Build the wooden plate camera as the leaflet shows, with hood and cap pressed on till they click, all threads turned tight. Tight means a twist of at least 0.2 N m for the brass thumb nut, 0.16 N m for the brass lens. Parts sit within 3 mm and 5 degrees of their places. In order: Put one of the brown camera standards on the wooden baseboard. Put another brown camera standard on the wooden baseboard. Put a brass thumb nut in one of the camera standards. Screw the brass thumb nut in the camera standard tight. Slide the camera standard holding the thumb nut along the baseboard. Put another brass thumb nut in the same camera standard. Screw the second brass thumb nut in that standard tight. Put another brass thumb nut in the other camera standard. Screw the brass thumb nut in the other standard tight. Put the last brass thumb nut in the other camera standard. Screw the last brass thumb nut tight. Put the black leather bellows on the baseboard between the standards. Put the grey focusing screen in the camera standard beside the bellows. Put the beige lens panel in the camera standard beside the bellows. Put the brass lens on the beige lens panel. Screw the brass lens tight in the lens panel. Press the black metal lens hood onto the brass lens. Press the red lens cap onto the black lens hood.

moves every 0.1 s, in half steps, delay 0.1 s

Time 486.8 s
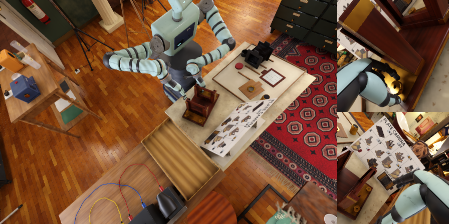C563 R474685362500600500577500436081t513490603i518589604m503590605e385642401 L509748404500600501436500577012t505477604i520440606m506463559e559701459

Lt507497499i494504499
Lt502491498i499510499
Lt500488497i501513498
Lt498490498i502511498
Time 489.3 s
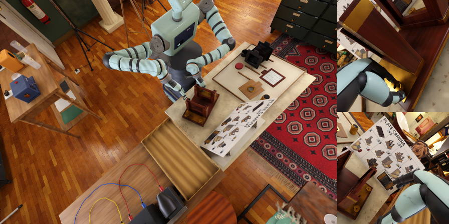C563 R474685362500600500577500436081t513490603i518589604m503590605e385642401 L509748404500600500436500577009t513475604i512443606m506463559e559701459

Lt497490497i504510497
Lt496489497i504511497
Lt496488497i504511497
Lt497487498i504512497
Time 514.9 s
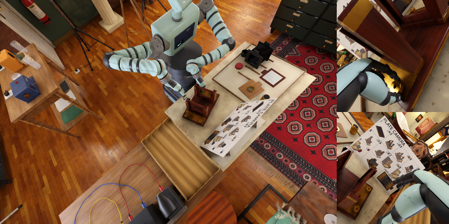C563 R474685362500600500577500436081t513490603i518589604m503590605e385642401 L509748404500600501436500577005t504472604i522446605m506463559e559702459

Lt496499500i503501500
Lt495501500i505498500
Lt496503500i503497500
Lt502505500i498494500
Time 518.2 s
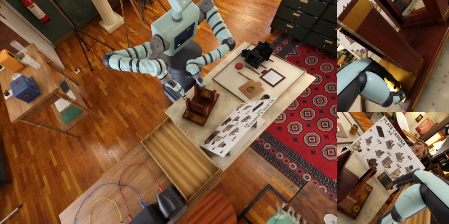C563 R474685362500600500577500436081t513490603i518589604m503590605e385642401 L509748404500600500436500577010t514475604i512442606m506463559e559702459

Lt495490498i504511497
Lt495489498i505511498
Lt494488497i504512497
Lt494487497i504512497
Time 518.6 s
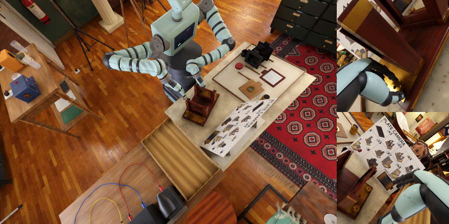C563 R473685362500600500577500436081t513490603i518589604m503590605e385642401 L509748404500600501436500577009t511474605i518444606m506463559e559702459

Lt495487498i502513497
hold
Lt495492499i500505499
Lt491497499i503499500
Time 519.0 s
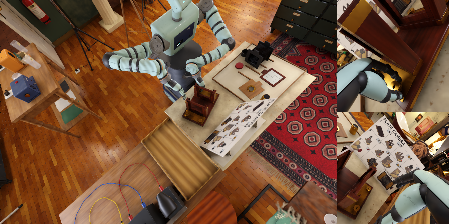C563 R473685362500600500577500436081t513490603i518589604m503590605e385642401 L508748404500600501436500577004t508473606i523449605m506463559e559702459

Lt489500498i505496500
Lt494502498i502495500
Lt502506499i496493500
Lt510507500i490493500
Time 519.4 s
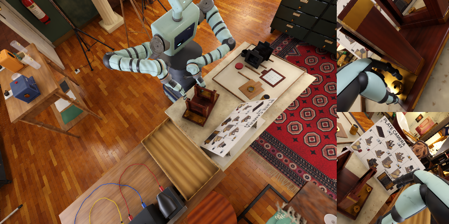C563 R474685362500600500577500436081t513490603i518589604m503590605e385642401 L509748404500600501436500577007t498473604i527445605m506463559e559702460

Lt514506500i487494500
Lt499499500i501501500
Lt501502500i498501500m500500502
Lt504503500i496501500m499501503
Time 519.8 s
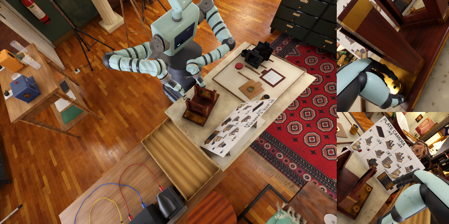C563 R474685362500600500577500436081t513490603i518589604m503590605e385642401 L509748404500600501436500577015t509479604i517439605m506463559e559702460

hold
Lt505494500i496502500
Lt502494500i499504500m500500501
Li499505500
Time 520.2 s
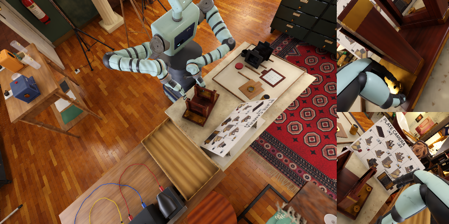C563 R474685362500600500577500436081t513490603i518589604m503590605e385642401 L509748404500600501436500577016t512480605i513440605m505464562e559702459

Lt500496500i499500500
Lt500497499i500504499
Lt500493498i501508498m500500498
Lt500493498i501509498m500500497
Lt500492498i501509498
Lm500500497
hold
Lm500500497
hold
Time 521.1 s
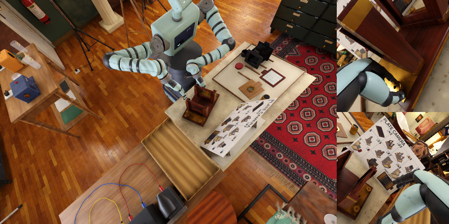C563 R474685362500600500577500436081t513490603i518589604m503590605e385642401 L509748404500600501436500577009t513475604i513442605m505464558e559702459

hold
Lm500500498
hold
hold
Lm500499498
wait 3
Lt500496499i500504499m500500501
Lt500504500i500496500m500500502
Lt500505500i500495500m500500503
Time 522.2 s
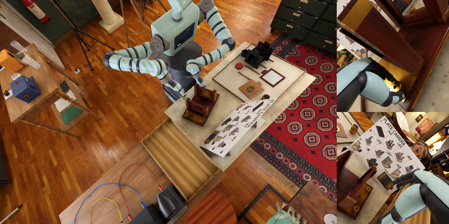C563 R474685362500600500577500436081t513490603i518589604m503590605e385642401 L509748404500600501436500577010t513475604i512442605m505463553e559702459

Lt501504500
Li499498500m500500502
Lm500500502
Lt501499500i499501500
Lt501495500i501505500
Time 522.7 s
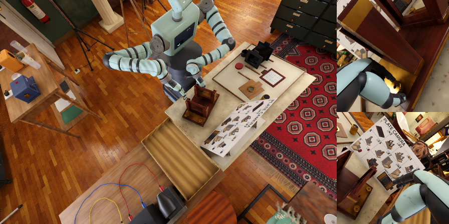C563 R474685362500600500577500436081t513490603i518589604m503590605e385642401 L509748404500600501436500577017t513480604i512437605m505463557e559702459

Lt501490499i502510499m500500501
Lt500487498i502513498
Lt498490498m500500501
Lt497491498
Lt496490497i502510497
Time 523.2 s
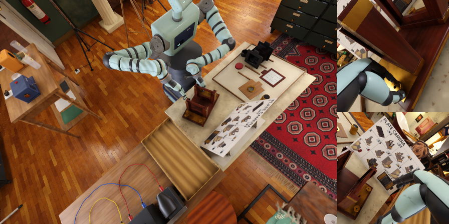C563 R474685362500600500577500436081t513490603i518589604m503590605e385642401 L509748404500600501436500577009t513474605i513442605m505463558e559702460

Lt496490497i504511497m500500501
Lt495489497i505511497
Lt494488498i505512498
Lt494487498i504512498
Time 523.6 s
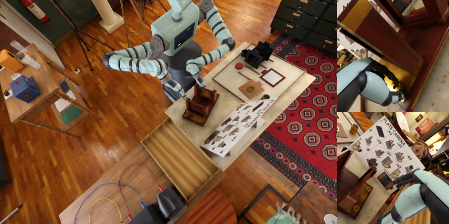C563 R473685362500600500577500436081t513490603i518589604m503590605e385642401 L509748404500600501436500577008t511474605i517443605m505463559e559702459

Lt495486498i503512498
Li501512497
Lt496490498i500507498
Lt492495498i501502499
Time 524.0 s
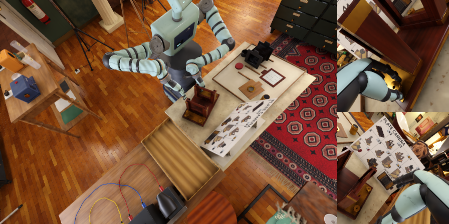C563 R473685362500600500577500436081t513490603i518589604m503590605e385642401 L508748404500600501436500577005t509473606i523448605m505463559e559702459

Lt489499498i504497500
Lt490501498i504495500
Lt498504499i500493500
Lt507507500i493492500
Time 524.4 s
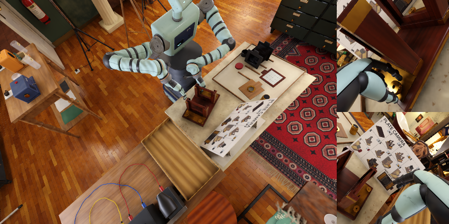C563 R474685362500600500577500436081t513490603i518589604m503590605e385642401 L509748404500600501436500577005t498472604i527446605m505463559e559702460

Lt513507500i488493500
Lt501500500i499500500
Lt500501500i500501500m500500501
Lt506504500i495501500m500501503
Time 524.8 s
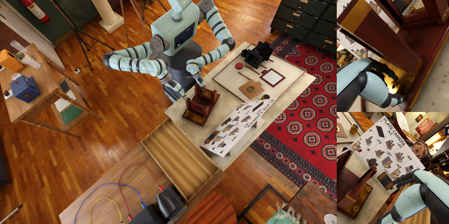C563 R474685362500600500577500436081t513490603i518589604m503590605e385642401 L509748404500600501436500577013t505477605i520440605m505463559e559702460

hold
L500492503500498500500t507505500i494499500m500500502
L500476503500496500500t502504500i498498500
L500464503500492500500i498498500
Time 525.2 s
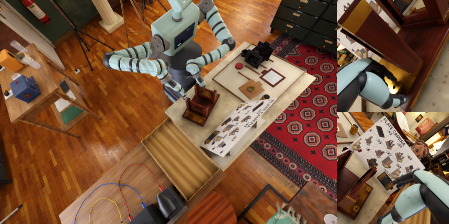C563 R474685362500600500577500436081t513490603i518589604m503590605e385642401 L509748404500600501436500577017t512481605i514439605m505464562e559701459

L500474503500488500500
L500488503497488500500i499499500
L502494501498492499500
hold
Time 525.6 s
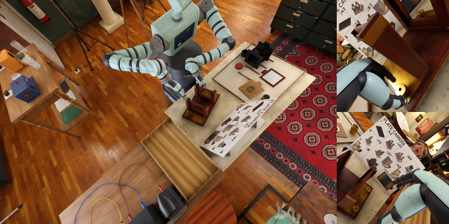C563 R474685362500600500577500436081t513490603i518589604m503590605e385642401 L509743404500600500430500571021t512484605i512437605m505463562e558698458

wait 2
Lt500501500i501498501m500500501
Lt500507501i501491501m499499511
Lt500517501i502483501m498487530
Lt500523499i505479499m499462539
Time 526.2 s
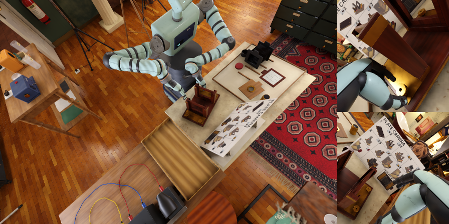C563 R474685362500600500577500436081t513490603i518589604m503590605e385642401 L509743404501600500430500571024t512485605i513434606m505464565e558698457

Lt501520497i504485498m500455530
Li505491498m502463514
Lm502477502
hold
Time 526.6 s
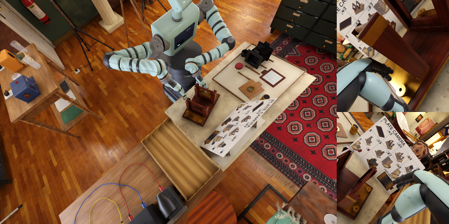C563 R474685362500600500577500436081t513490603i518589604m503590605e385642401 L509743404501600500430500571074t513507604i517415605m504426605e558698457

Lt500501500m500495499
hold
Lt500498501i500501500
L502510504499502502500t500488502i500506501m500506500
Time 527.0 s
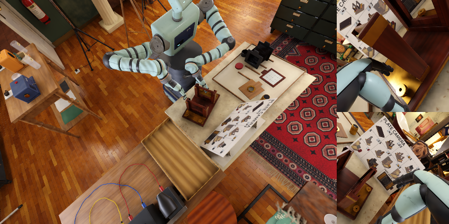C563 R474685362500600500577500436081t513490603i518589604m503590605e385642401 L509743404501600500430500571081t513511603i520411604m505411605e558698457

L506528505500504503500t500488501i500511501m500512500
L506526505t500489500i501513500m500512500
Lt500490500i501511500m500512500
Lt499488500i500511500m500512500
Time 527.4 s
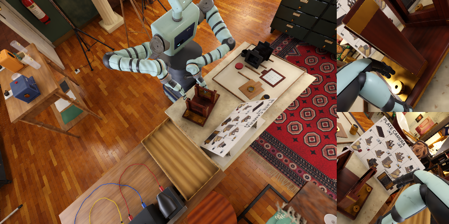C563 R474685362500600500577500436081t513490603i518589604m503590605e385642401 L510748404499600500431499572065t513499605i520423606m505421605e559701459

Lt500487500i500512500m500512500
Lt500489500i500511500m500512500
Lt500496500i500501500m500502500
Lt500502500i500501500m500501500
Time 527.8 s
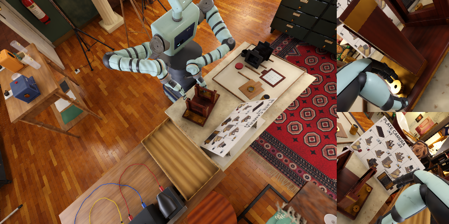C563 R474685362500600500577500436081t513490603i518589604m503590605e385642401 L510748404499600500431499572037t513486605i520437606m505435605e559701459

Lt500498500i500502500m500503500
L499498502498500499500t500491500i500509500m500510500
Lt500488500i500512500m500512500
Lt500494499i500504499m500503499
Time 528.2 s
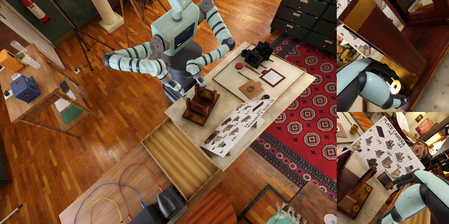C563 R474685362500600500577500436081t513490603i518589604m503590605e385642401 L510748404500600500431500572030t513483605i520440606m505440606e559701459

L500496503t502483494i499509497m500508496
L500496503t503471487i497515494m499514493
Lt505464481i497520492m499518491
Lt504465481i497520492
Lt505464479i497522491m500519491
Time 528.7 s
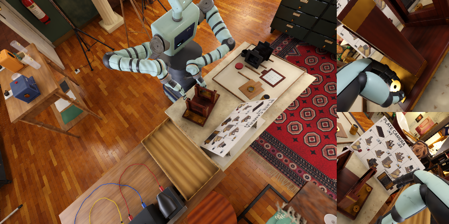C563 R474685362500600500577500436081t513490603i518589604m503590605e385642401 L510748404500600500431500572016t513474604i520445605m505445604e559701459

hold
Lt504465480i493518492
Lt504468484i491511496m496517493
Lt503473488i492509497m496514494
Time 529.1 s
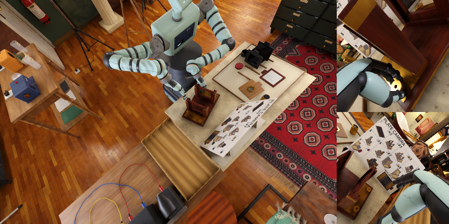C563 R474685362500600500577500436081t513490603i518589604m503590605e385642401 L510748404500600500431500572013t513474604i527451604m509445605e559701459

Lt504476490m497513495
Lt504478492i497511496m498511496
L500496503500506500500t504480492
L500496503500512500500t503480493i498511496
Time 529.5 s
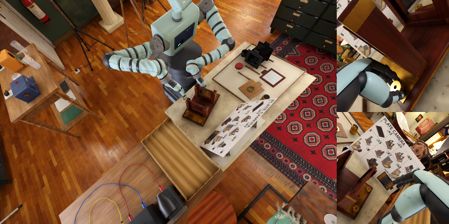C563 R473685362500600500577500436081t513490603i518589604m503590605e385642401 L510748404500600500431500572016t513474604i520446605m506445605e559701459

L502496504500518500500
L500496503500524500500t503476490i498513496m501512495
L500496503500526500500t503474489i497514495
L499496504500526500500
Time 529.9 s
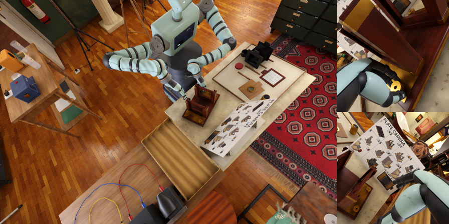C563 R474685362500600500577500436081t513490603i518589604m503590605e385642401 L510748404500600500441500581016t514475604i521446605m504446605e561702461

L498496503500526500500
L498496503500528500500t500474489
L498496503500528500500
L500496503499528502500t498473488m499513494
